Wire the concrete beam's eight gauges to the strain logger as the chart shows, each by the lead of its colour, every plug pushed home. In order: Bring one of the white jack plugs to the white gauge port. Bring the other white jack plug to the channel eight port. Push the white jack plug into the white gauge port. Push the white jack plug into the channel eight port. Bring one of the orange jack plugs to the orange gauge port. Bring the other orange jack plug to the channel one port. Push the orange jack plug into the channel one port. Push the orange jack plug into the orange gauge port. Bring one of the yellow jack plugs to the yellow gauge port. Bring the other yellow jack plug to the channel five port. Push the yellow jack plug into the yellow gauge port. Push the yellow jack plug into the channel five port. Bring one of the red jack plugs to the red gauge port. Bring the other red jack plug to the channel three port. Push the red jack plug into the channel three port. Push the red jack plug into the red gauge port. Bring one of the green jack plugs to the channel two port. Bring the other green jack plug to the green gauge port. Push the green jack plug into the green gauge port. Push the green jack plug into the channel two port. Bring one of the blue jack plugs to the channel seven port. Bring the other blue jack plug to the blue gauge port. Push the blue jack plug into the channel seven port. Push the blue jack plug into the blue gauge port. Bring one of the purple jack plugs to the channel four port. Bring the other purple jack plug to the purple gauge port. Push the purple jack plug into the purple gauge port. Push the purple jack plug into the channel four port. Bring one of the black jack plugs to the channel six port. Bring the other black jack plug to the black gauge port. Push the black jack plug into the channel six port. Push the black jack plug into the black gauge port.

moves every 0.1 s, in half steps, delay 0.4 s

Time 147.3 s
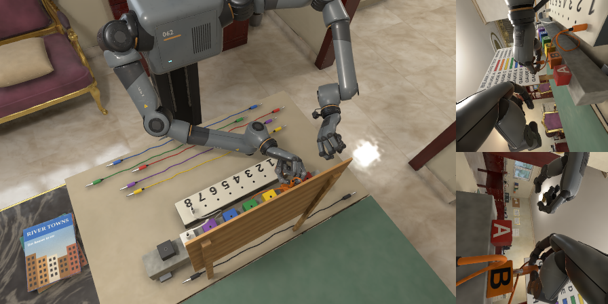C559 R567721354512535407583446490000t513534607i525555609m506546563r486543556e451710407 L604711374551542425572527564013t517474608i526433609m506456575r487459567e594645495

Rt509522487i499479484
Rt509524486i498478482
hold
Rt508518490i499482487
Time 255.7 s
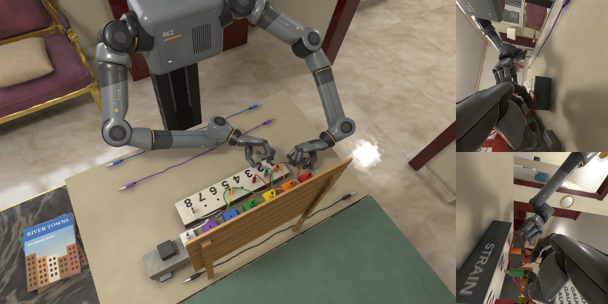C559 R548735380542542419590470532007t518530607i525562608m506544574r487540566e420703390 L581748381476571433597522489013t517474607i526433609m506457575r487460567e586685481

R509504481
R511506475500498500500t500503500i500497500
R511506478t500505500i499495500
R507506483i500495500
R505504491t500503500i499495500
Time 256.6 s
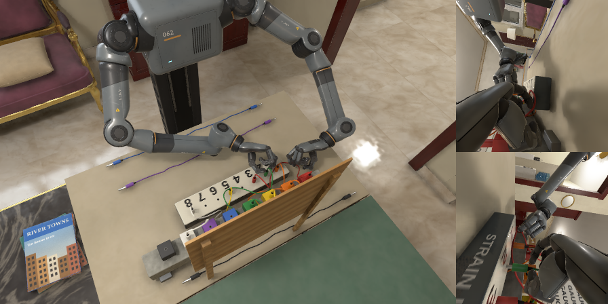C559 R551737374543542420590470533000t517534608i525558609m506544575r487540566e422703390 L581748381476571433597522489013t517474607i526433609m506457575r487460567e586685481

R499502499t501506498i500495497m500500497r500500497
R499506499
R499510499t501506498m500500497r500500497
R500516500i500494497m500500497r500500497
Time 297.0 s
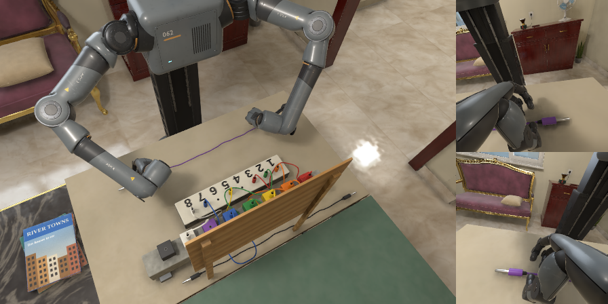C559 R428756373461590482476509597013t517526608i526567609m506544575r487540567e384675387 L550755440535591524570492429013t517474608i526434609m506456575r487460567e584650457

R478526491 L519524512
R487524494500498500500 L512522508
R493518496 L506516505
R499510499 L501510501
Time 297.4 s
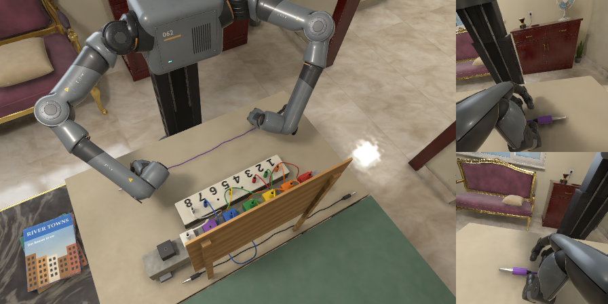C559 R425759371461590482475509596013t517526608i526567609m506544575r487540567e384675387 L553758442535591524570492429013t517474608i526434609m506456575r487460567e585652458

R500504500 L500506500
hold
Lt500499500
Rt500502500i500498500 Lt500497500i500503500
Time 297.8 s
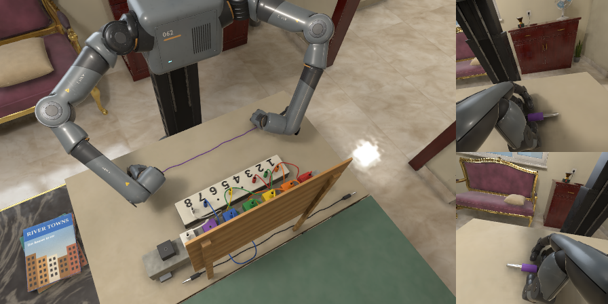C559 R422764370461590481474509596013t517526608i526567609m506544575r487540567e384676388 L556762444535591524570492429013t517474608i526434609m506456575r487460567e585654458

Rt500504500i500495500 Lt500495500i500505500
Rt500504500
Ri500496500 Li500505500
Rt500502500i500496500 Li499505500
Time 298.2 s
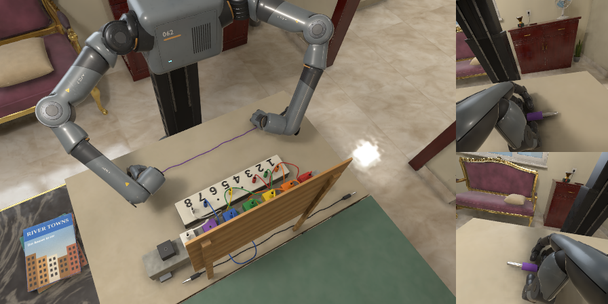C559 R422764370461590481474509596013t517526607i526567609m506544575r487540567e384676388 L556763444535591524570491429013t518474607i526434609m506456575r487460567e585654458

Rt499502500i499496500 Lt499498500
Rt499502500i499496500 Li499505500
Rt499503501i499496501 Lt499501501i500501500
Rt499498500i500500501 Lt500498500i500503499m500500499r500500499
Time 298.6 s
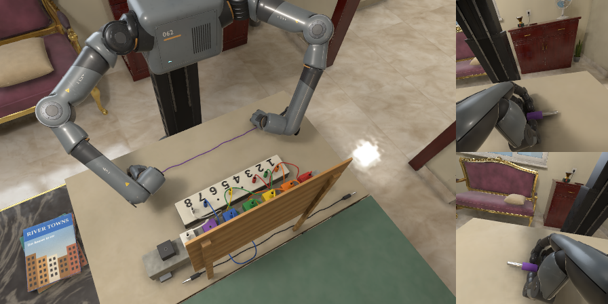C559 R422764370461590481474509596007t518529607i525561608m506544575r487540567e384676388 L556763444535591524570492429005t518470607i525440609m506456575r487460567e585654458

Rt500502500i500498499m500500499r500500499 Lt500495498i499505497m500500497r500500497
Rt500505498i500495497m500500497r500500497 Lt500494498i499506497
Rt501507498i500494497 Lt500494498m500500497r500500497
Rm500500497r500500497 Li499506497m500500497r500500497
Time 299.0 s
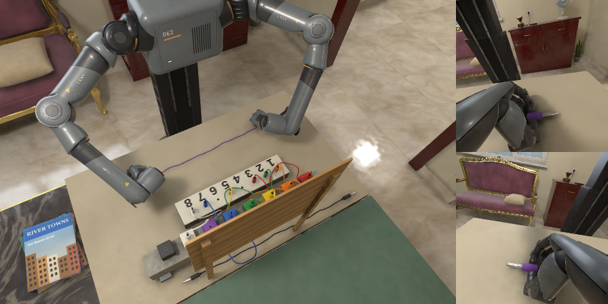C559 R422764370461590481474509596003t518531607i525557609m506544575r487540567e384676388 L556762444535591524570492429003t518470607i525443609m506456575r487460567e585654458

R500502503m500500497r500500497 Lm500500497r500500497
Rm500500497r500500497 Lm500500497r500500497
Rm500500497r500500497
Rm500500497r500500497 Lt501494499m500500497r500499497
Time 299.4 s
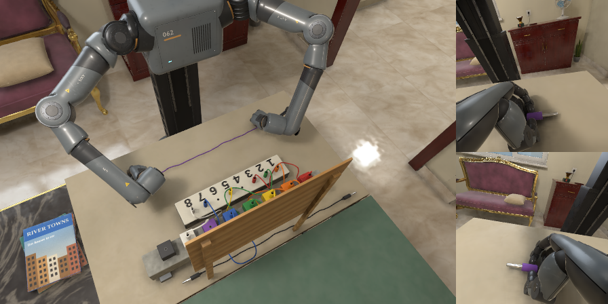C559 R422764370461590481474509596002t518532607i525556608m506544572r487540564e384676388 L556763444535591524570491429002t518469606i525444608m506456571r487460563e585654458

Rt500508497i499492496m500500497 Lt501491498i500508496m500500497
R500500503t502516493i499486491r500501499 L500498500t502484493i499514491r500499499
R501494501t503523488i498479485m500501498r500501499 L500492500t503476488i498521485m500499499r500499500
R504482498501502499500t504523488m500501498r500501499 L499478499499500501500t504478489i499520486m500499498r500499499
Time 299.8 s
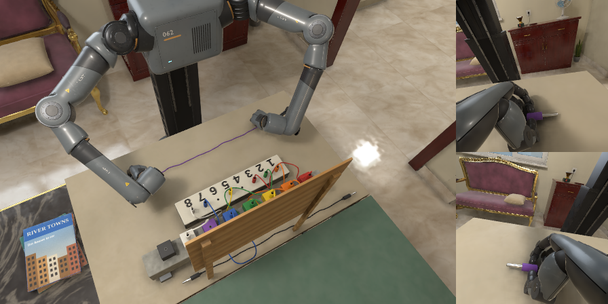C559 R422764370461590481474509596002t518532607i525556608m506544569r487540560e384676388 L556763444535591524570491429002t518469606i525444608m506456568r487460560e585654458

R507470493501502496500t505519491i499482488m500501498r500501498 L497464497496498504500t505482492i499516490r500499498
R512456487501506493500t505515494i499486492m500500497r500501498 L495446493493496507500t505487494i499513492m500500497
R519444485502510489500t505511496i499490494m500500497r500501498 L494432489489494512500t505489496i499511494r500499498
R523434480503514484500i499489494m500500499 L493422481485490516500t505487495i499512493m500500499r500499499
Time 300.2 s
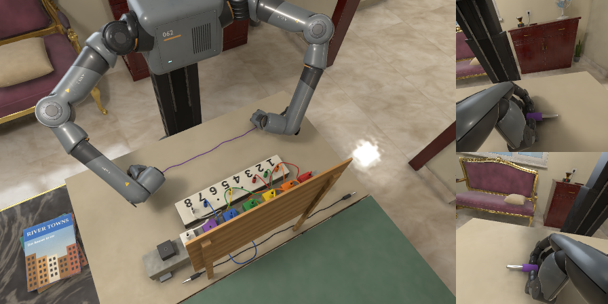C559 R422763370462590481474509596000t515534606i525555608m506545565r487541558e383676388 L556761444535591524570492429000t515467606i525446608m506456565r487458558e586653459

R524432476503516479500 L491420476481488521500
R524432473503520476500t504513495i499488493 L491424471480484522500t505484493i499515491m500500501r500500501
R524436476503522476500t505516493i499485490 L491428465479482521500t506482491i499517489
R523440477500522476500t504513494i499487492 L490434459479480521500t506480489i498519487e506478551
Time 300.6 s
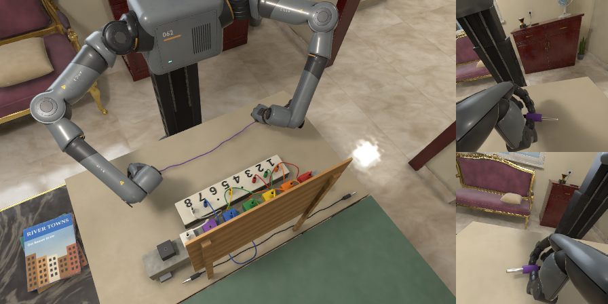C559 R425754368466593484479509597000t514534607i525555609m506545563r486543556e382672388 L555751442529594519572492431000t514467607i525446609m506455562r486457556e588646465

R521442476500522476500t505515493i499485491 L489438458479478521500t507478487i499520484e503480545
R520442478500522476500t505513494i499487492 L490442457478478518500t507476486i498522483
R521444479498524475500t505515493i499485490 L489444455478476518500t508476486
R523446480497524476500t505513494i499487492 L490448454478474515500
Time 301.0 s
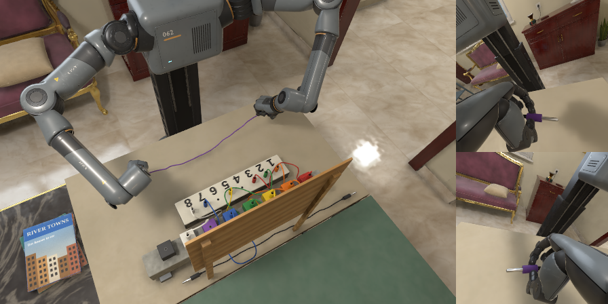C559 R431740363480598490495509599000t514534607i525555609m506545563r486543556e378666389 L552734435513599507580494441000t514467607i525446609m506455563r486457556e592639480

R523448480494524476500 L490450454478474513500
R523450480494522476500t505512495i499488493 L490454454478474513500
R520452480494522476500t505514494i499486491 L490456454478472513500t510479488i498520484
R520452480494524476500i499487491 L490458454477472511500t511478488
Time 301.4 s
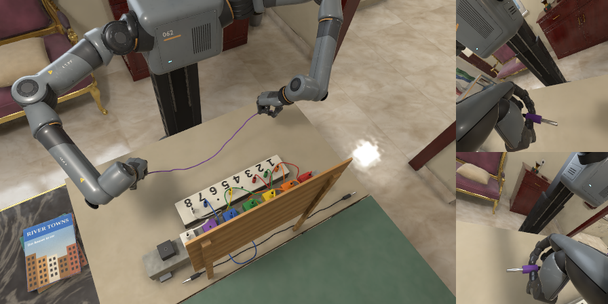C559 R436727358497600492514508599000t514534607i525555609m506545563r486543556e375661391 L549721425498600491590497456000t511465607i525447609m506455563r486457556e592635489

R522454482493524475500t504512495i499488493 L490460454478472510500t511477487i498521483
R524454482491522476500t505514494i499486491 L492462455476472509500i498521482
R523458480491522476500t505517492i499484489 L490464457478472507500
R523460480491522476500t505513494i499488492 L490466454476470506500
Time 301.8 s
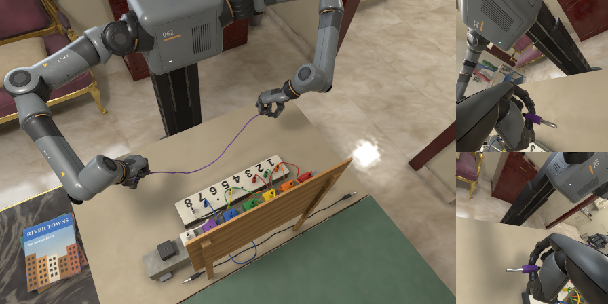C559 R442716353512598488532508594000t514534607i525555609m506545563r486543556e371656395 L547710414493596474597501475000t511465606i524447609m506455563r486457556e592634495

R524462482491522476500t505514493i499486491 L493470454476472506500
R524462482490522475500t505513494i499487492 L492472455475472504500
R526464480489522477500t505514494i499486491 L494474455476472503500
R526468480489522477500t506516492i499484489 L494476455476472503500
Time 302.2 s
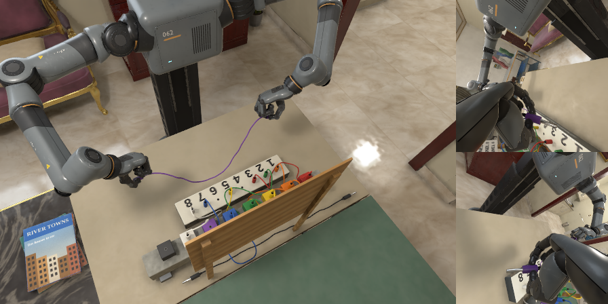C559 R448705348528593478552505585000t514534607i525555609m506545563r486543556e367651400 L545701402495589455600505499000t511465607i524447609m506455563r486457556e592634501

R527470481489520477500t506519490i499482487 L494478455475472502500
R529472480487520475500t506521489i498481486 L496480456475472502500
R530472478487520475500t507523487i499479484m500500501 L497482455473472500500
R530478478487520475500t508524486i499478482 L497484455473472500500
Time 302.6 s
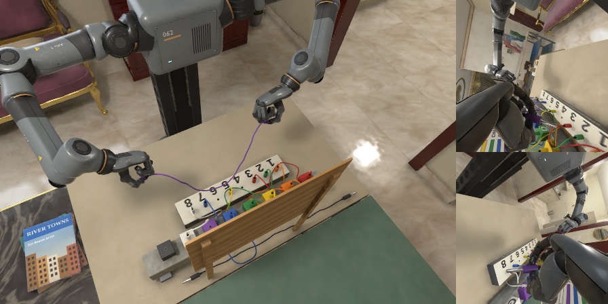C559 R454696343539585465566500575000t514534607i525555609m506545563r486543556e364645404 L544694391504580440598510519000t511465607i524447609m506455563r486457556e592634502

R530482478487520475500i498478483 L499488456474474499500
R531484477487520475500 L500492455473474497500
R530488476486518474500 L503496454473474497500t512477487
R531492474486518474500 L506502454473474497500
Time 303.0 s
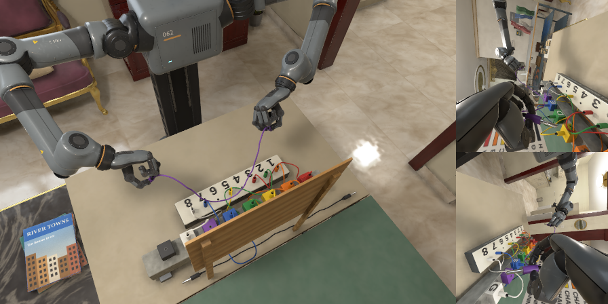C559 R459691339546576453576494565000t513535607i525554609m506545563r486543556e363642407 L543690382515569430592515535000t511465607i524447609m506455563r486457556e592636500

R531496474487520475500 L505508459476476497500
R533500475487518475500 L499522462479480497500
R534508477486516477500 L488536465481484497500
R538518478488514481500 L476554470489490498500
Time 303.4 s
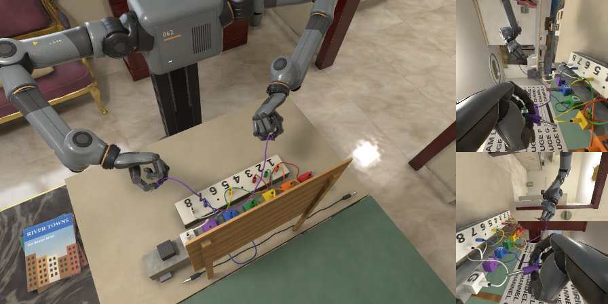C559 R466686333551561439583485554000t512535607i525554609m506545564r486543556e361647408 L545687372531555422584523549000t511465607i524447609m506455563r486457556e594641494

R544528478492510485500 L467568474494494498500
R553540480495506490500 L463576478t512480489i499519484
R561548482497504495500 L461580484t512484492i499516488m500499499r500499499
R560552484 L463578491t511488495i499512491
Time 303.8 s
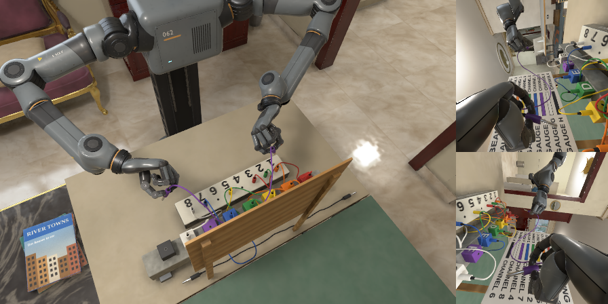C559 R474686326551544426586473543000t512535607i525554609m506545564r486543556e363669406 L544693362545541420575531558000t511465607i525447609m506455563r486457556e593654480

R557556487 L464574498t509488495i499512492r500500499e478552470
R550556488 L468568503e480544477
R543556490 L469566508e482538481
R534548492 L474558509
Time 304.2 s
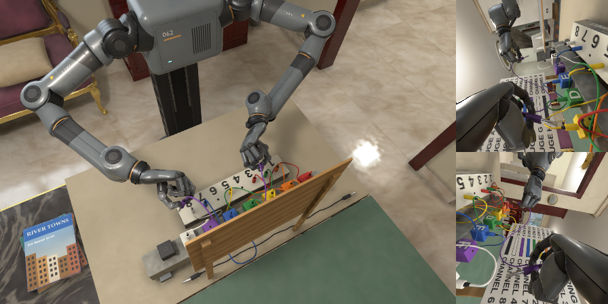C559 R486695322550539422586469540000t512535607i525554609m506545564r486543556e373683400 L536709358547539421575531559000t514466607i525446609m506455563r486456556e589667470

R525540496 L479546508m500501501r500500501
R518528497t510521488i498480484 L485534505
R511518499t510517491i499483487m500500499 L492522503
R506508500t509513494i499486491m500501498r500501499 L496510502
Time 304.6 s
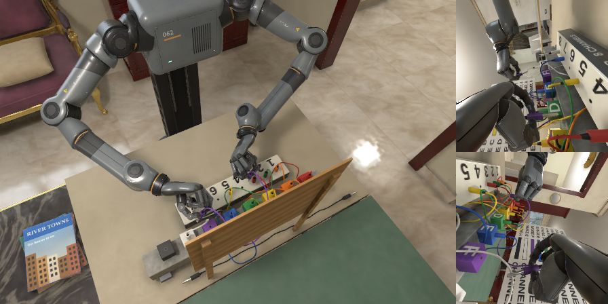C559 R497707319550539423586469541000t512535607i525554609m506545564r486543556e382692397 L529724358547539421575531559001t517468608i525446609m506454562r486457555e585676466

Rt509511495i499489492
Rm500500499
Rm500499501r500500501
R500500500 Lt503487494
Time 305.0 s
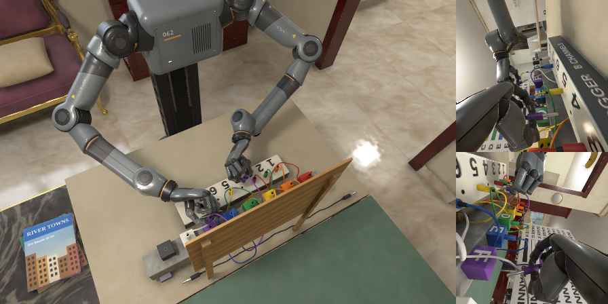C559 R501713319550538423586469541000t512535607i525554609m506545563r486543556e385695397 L527731359547539421575531559001t517468608i525446609m506455563r486457556e583680465

hold
hold
hold
R500502500 L499502501
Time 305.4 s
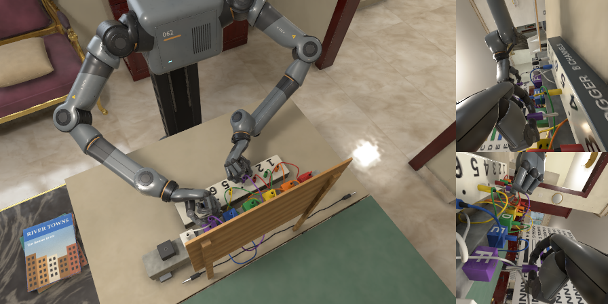C559 R501713319550539423586469541001t516533608i525555609m506545562r486544555e386696397 L527731359547539421575531559001t517468608i525446609m506455563r486457556e583680465

R499506499501500496500t503512495i499488493r500499500 L499506501499500499500
R499512499501500493500 L500510500497500497500
R500516500499500492500 L500512500496500496500
R501514501499500492500 L499512501
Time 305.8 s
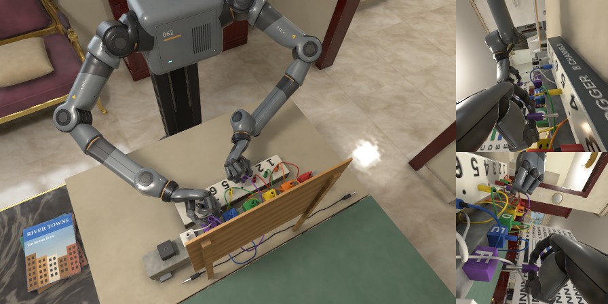C559 R501713319550539423586469541001t517533608i525555609m506545563r486544556e386696397 L527731359547539421575531559001t516468608i525446609m506455563r486457556e583680465

R500510500 L500508503497500500500
R500504500500500497500 L499504501
hold
hold
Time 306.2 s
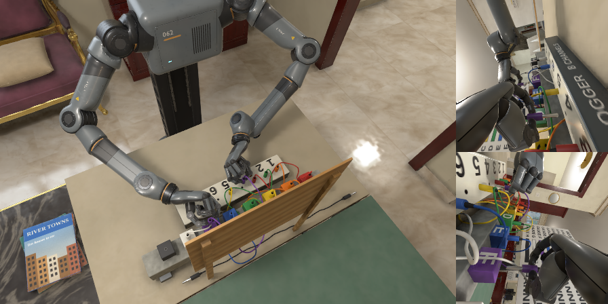C559 R501716319553536423584464541001t516533608i525555609m506545563r486543556e388702401 L527734359547536420575530558001t516468608i525446609m506455563r486457556e582682464

hold
R499492501
R497482503501500499500
R497470503503500497500
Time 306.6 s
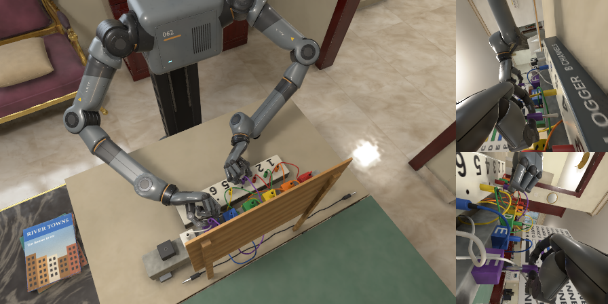C559 R501717318553535423584463541001t516533608i525555609m506545563r486543556e389703402 L526734359547536419575531558001t516468608i525446609m506455563r486457556e582683465

R499464501
R510470501
R518484500
R521506500 Lt502487494i499512492
R516526500
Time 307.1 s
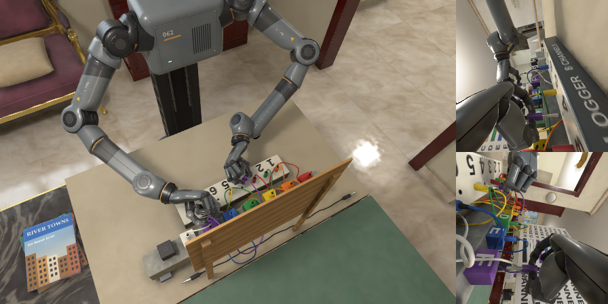C559 R500712319553536423583462540001t516533608i525555609m506545563r486543556e387700401 L526734359547536419575531558001t516468608i525446609m506455563r486457556e582683465

R501532499
R489532501
R484522500
R484512500
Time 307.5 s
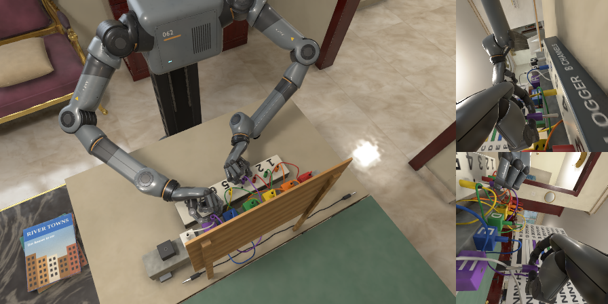C559 R503710319553536423583461540001t516533608i525555609m506545563r486543556e389700399 L526734359547536419575531558001t516468608i525446609m506455563r486457556e582683465

R490504499
hold
hold
hold
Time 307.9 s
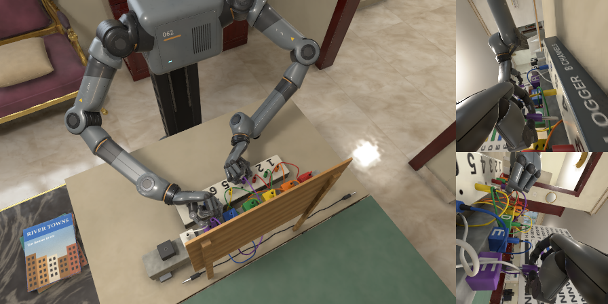C559 R502716319554535423583461540001t516533608i525555609m506545563r486543556e390704402 L526734359547536419575531558000t514467608i525446609m506455563r486457556e582683465

hold
R500498500 L500500500499500501500
L501500501496500507500
L501500501494500513500
R499498501 L503500500492500515500
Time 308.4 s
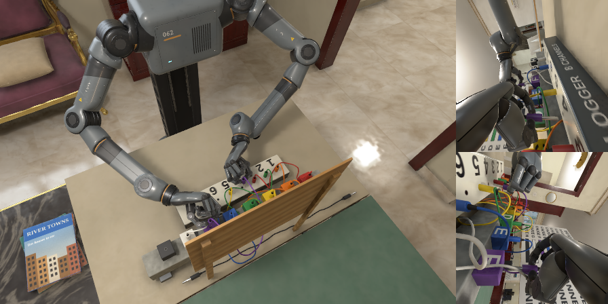C559 R501717319553536423583461540001t516533608i525555609m506545563r486543556e389704402 L526734359547536419575531558000t514467608i525446609m506455563r486457556e582683465

L500500500492500512500
L500500500494502510500
R500498500500498500500 L500500500
hold
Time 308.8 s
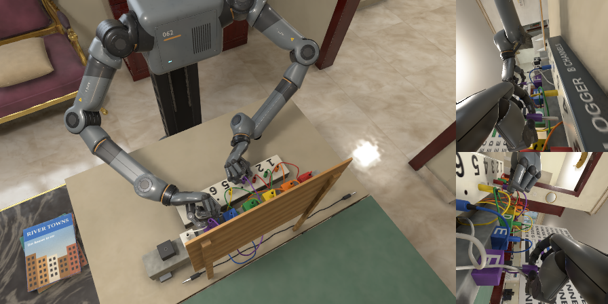C559 R501717319553536423583461540001t516533608i525555609m506545563r486543556e389704402 L527734359545536418573538557000t514467608i525446609m506455563r486457556e582684465

hold
hold
R501500501
R501502501 L499502501
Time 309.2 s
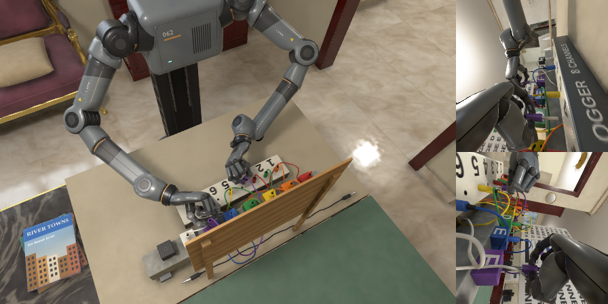C559 R501716319554536424583462541001t516533608i525555609m506545563r486543556e389703402 L527734359542536417571544555000t514467608i525446609m506455563r486457556e581685466

R501506501 L499506501e497500495
R500510500 L500510500e495502493
R499514501 L500512500e494506495
R499518501 L500516500e494508498
R499518501 L500518500e493510496
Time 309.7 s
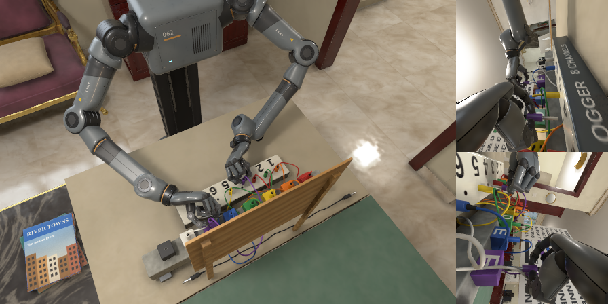C559 R501717319554536424583461541001t516533608i525555609m506545563r486543556e389703402 L526735359542536417571544555000t514467608i525446609m506455563r486457556e581685466

R499516501 L499518501e493510496
R500516500499500499500 L500516500e493510496
R500518500 L500516500e494508498
R499518499501500499500t504515493i499486491 L501518501t506485493i499514491e494508498
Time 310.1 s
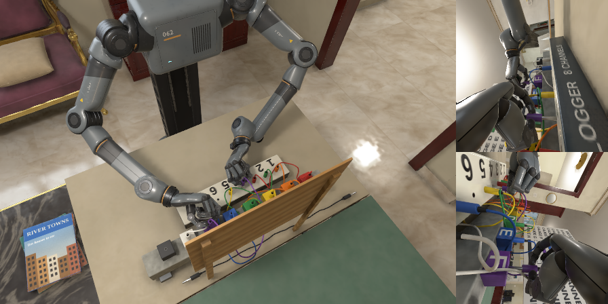C559 R501720319554536424583461541001t516533608i525555609m506545563r486543556e390705403 L526738359542536417571544555000t514467608i525446609m506455563r486457556e580686465

R500518497t505517491i499484489 L503518500t506483492i499516489e497504497
R500512497t505519490i498482487 L501512499500500500500t507481490i499518487
Rt506521488i498480485 Lt507479489i498520485
Rt507523487i499478484 Lt507477486i498522483
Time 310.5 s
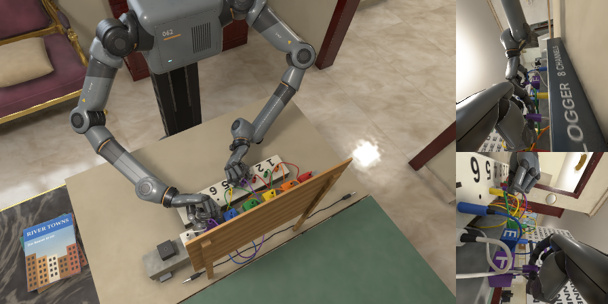C559 R501723319555534424582461541000t515534607i525555609m506545563r486543556e392707405 L526741359542535417571545555000t514467607i525446609m506455563r486457556e579688465

Rt507524486i498477483 Lt508476486i498523482
Ri498478483m500500501 Li498522482
Rt506517491i499484488m500499503r500499502 Lt507482491i499516488m500500503r500501502
Rt505505497i500497496m500498507r500499505 L500504500t505495497i500503496m500502507r500501505
